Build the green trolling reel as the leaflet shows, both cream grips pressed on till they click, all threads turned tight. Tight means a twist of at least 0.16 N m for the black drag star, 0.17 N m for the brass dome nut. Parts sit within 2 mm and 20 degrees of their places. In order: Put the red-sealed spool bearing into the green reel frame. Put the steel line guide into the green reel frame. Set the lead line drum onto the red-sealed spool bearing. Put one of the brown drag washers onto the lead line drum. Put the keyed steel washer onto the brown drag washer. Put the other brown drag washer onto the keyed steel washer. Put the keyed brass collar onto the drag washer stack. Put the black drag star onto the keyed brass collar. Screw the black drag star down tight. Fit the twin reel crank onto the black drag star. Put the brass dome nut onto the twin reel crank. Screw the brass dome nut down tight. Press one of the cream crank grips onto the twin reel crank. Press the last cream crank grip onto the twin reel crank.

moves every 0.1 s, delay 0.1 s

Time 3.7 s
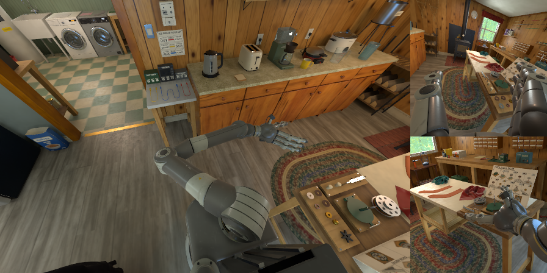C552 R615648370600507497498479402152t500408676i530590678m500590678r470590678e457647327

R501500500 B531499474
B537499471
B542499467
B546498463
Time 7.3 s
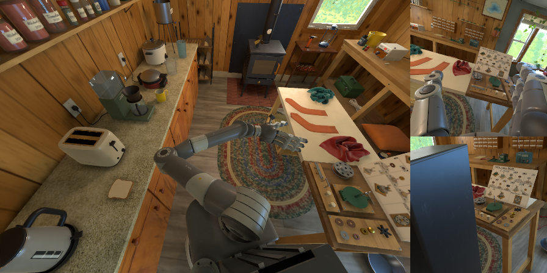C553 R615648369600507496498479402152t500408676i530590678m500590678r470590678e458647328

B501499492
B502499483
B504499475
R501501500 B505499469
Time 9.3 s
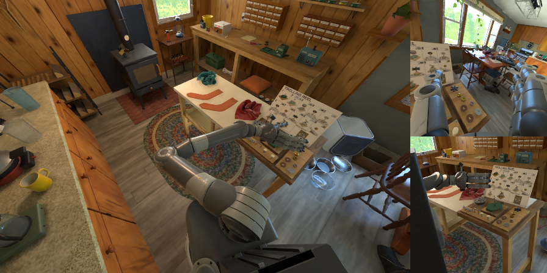C552 R616648369600507496498479402152t500408676i530590678m500590678r470590678e458647329

B512498429
B511498432
B510498437
B509498442
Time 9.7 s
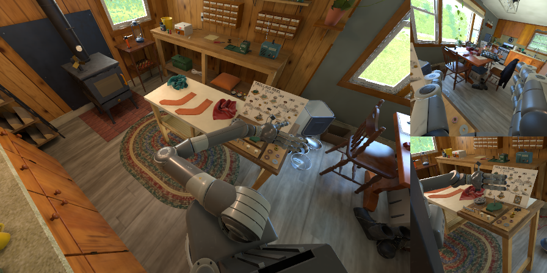C552 R616648369600507496498479402152t500408676i530590678m500590678r470590678e456647326

B509498448
R499500500 B508498455
B506498462
B504498468
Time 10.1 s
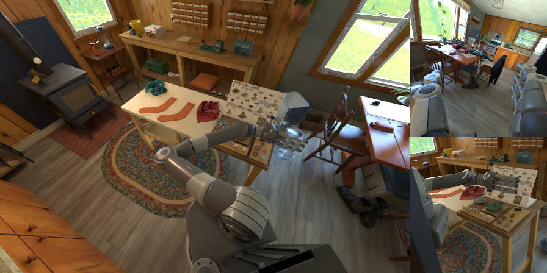C553 R616649369600507496498479402152t500408676i530590678m500590678r470590678e457647327

R500499500 B503498474
R500500501 B502498480
B501498488
R499500500
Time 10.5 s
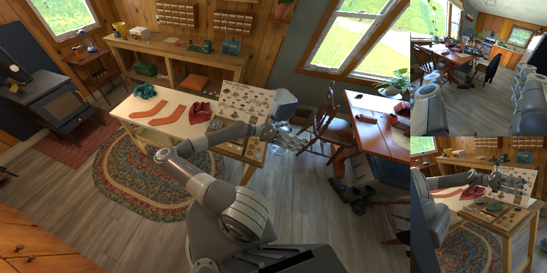C552 R616648369600507496498479402152t500408676i530590678m500590678r470590678e457647328

hold
hold
hold
Ri500502499r500502499 B500500500
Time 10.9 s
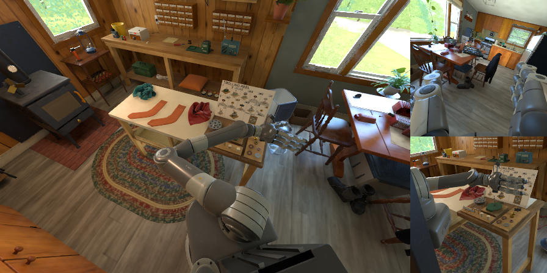C552 R615648370600507496498479402152t500408676i530590678m500590678r470590678e458647329

Ri500510495r500510495
Ri500520490r500520490
Ri500523487r500523487
Ri500524484r500524484
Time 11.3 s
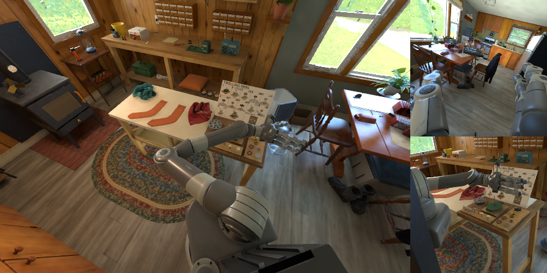C552 R615648370600507496498479402152t500408676i530605671m500590678r470605671e458647329

hold
Ri500509492r500509492
Ri500503497r500503497
Ri500502498r500502498
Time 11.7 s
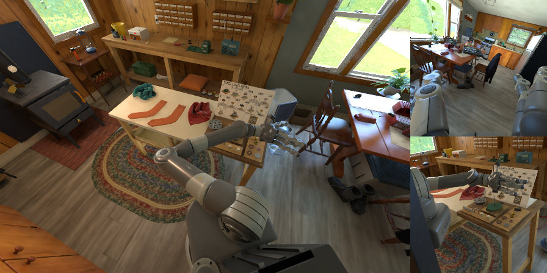C552 R615648370600507496498479402152t500407676i530622660m500590678r470622660e458647329

Ri500503497r500503497
Ri500505496r500505496
R501501499499500501500
R501503498498501501500i500503497r500503497
R502504498497501502500
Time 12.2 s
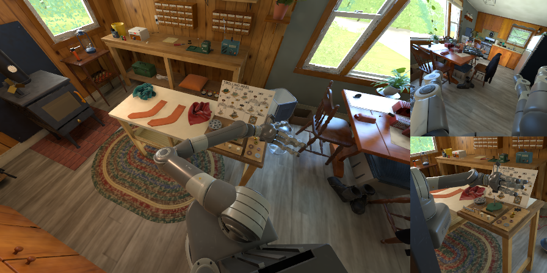C552 R615649369600508496498479402152t500407676i530624657m500590678r470624657e458647329

R502504498497501502500
R503505497496502503500
R503506496495502504500
R503506496494502504500
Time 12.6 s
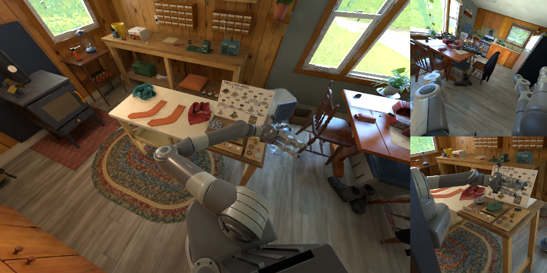C552 R617651368599511493497473404152t500407676i530625656m500590678r470625656e458642332

R503507496494502504500
R503508496493502505500
R503508495493502506500
R503509495493502506500
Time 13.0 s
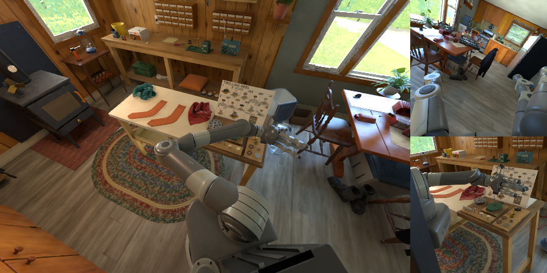C552 R618654366598516490496464407152t500407676i530625656m500590678r470625656e459638334

R503509495491502507500
R503509495491502508500
R503509496491502508500e508471512
R503509495491501508500
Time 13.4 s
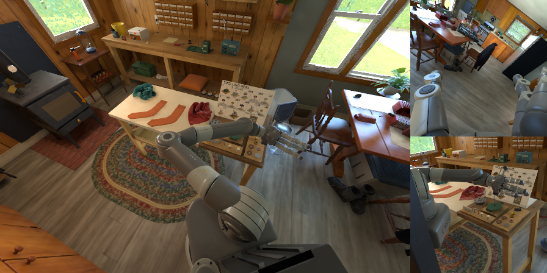C552 R619658364596525484498452412152t500407676i530625656m500590678r470625656e462629339

R502509496490501509500
R502509496490500510500
R502508497490500510500
R502507497490500510500
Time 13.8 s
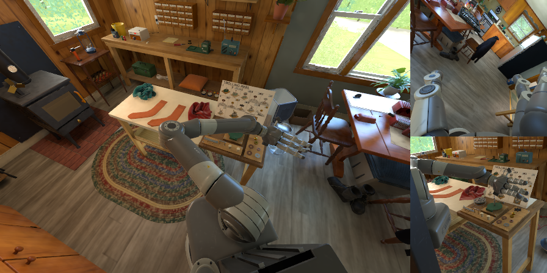C552 R620663362592534479504439421152t500407676i530625656m500590678r470625656e466617344

R502506498490499511500
R502505499490498512500e519461508
R502504499491497512500e520461506
R502502500491497511500e520463504
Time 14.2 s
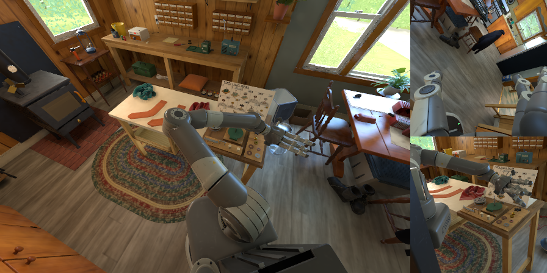C552 R620666361585545474516429432152t500407676i530625656m500590678r470625656e473603348

R502501502492497511500
R503501510496496512500
R507502529506497513500e532465504
R512500549517500512500e537469506
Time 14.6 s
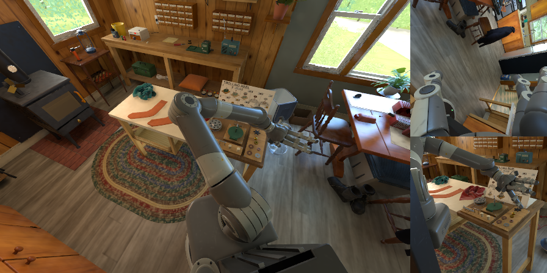C552 R621667363578556473533426441152t500407676i530625656m500590678r470625656e483587349

R515494560524502511500e538473505
R516487560526502511500e538472501
R512485544521502511500
R501494514510502513500
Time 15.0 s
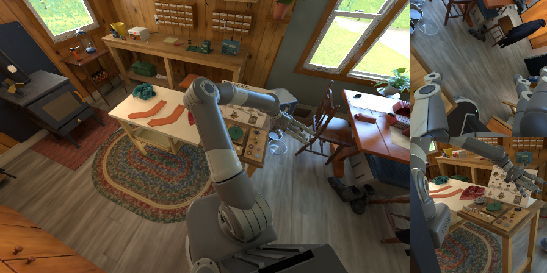C552 R627665387567574492542454422152t500407676i530625656m500590678r470625656e499575351

R488504488500501514500e528463485
R481507476495499514500e526463481
R480504474494499514500e524467480
R480502473495501514500e524471479
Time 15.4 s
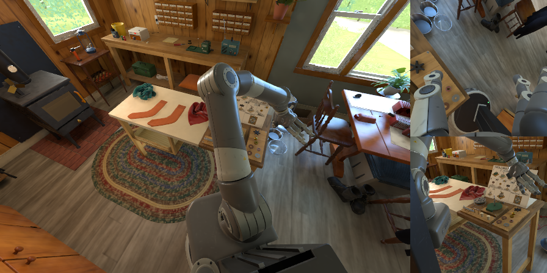C552 R623665386551586494548466419152t500407676i530625656m500590678r470625656e512561346

R480501471496505514500e524472478
R480499467497508514500e525474478
R480497465498511514500e525475477
R479495465498511514500e524477475
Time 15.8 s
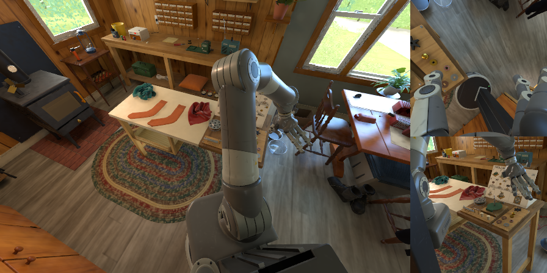C552 R614666373532594487550472418152t500407676i530625656m500590678r470625656e522548336

R479492467498511514500e522480474
R479490470498510513500e520482474
R478491477498506511500e518483474
R477496496501497508500e514487478
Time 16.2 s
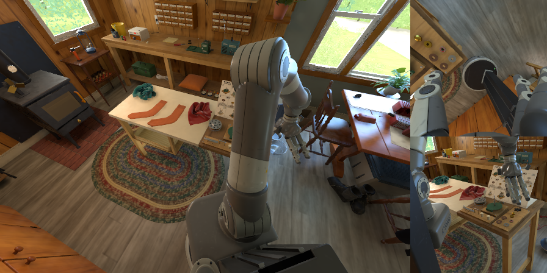C552 R604662359511598482542479411152t500407676i530625656m500590678r470625656e531538324

R479502521505487504500e508493487
R480506538507480500500e504497495
R479507544508479498500e501498497
R477504543509480498500e501498496
